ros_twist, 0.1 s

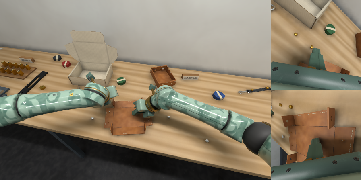R 489 2 797, 17 57 -81, 28 -81 -51, 0. L 561 129 857, 67 -2 -74, 21 -95 22, 0. Base. Head 0 48. Camera 160 0 1330, 67 0 -74, 0 -100 0

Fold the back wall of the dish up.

right_twist: {linear: {x: 0.000, y: 0.000, z: 0.000}, angular: {x: 0.00, y: 0.00, z: 0.00}}
right_gripper: {position: 0.000}
left_twist: {linear: {x: 0.021, y: -0.039, z: -0.006}, angular: {x: -0.74, y: 0.73, z: 0.65}}
left_gripper: {position: 0.000}
cmd_vel: {linear: {x: 0.000, y: 0.000}, angular: {z: 0.00}}
head: {pan: 0.00, tilt: 0.00}
